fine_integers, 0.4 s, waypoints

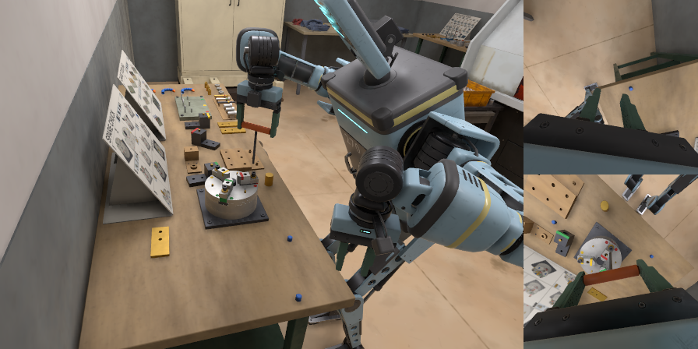R 451 -25 263, 1 0 -100, -78 63 -1, 89. L 383 429 182, -1 0 -100, 87 -49 0, 36. Base. Camera 714 813 661, -28 -80 -53, -96 28 8
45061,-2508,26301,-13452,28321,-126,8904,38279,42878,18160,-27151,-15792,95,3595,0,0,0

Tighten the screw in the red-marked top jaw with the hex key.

45023,-2484,25546,-13560,28250,-34,7907,38298,42801,18213,-27151,-15793,85,3595,-1,1,0
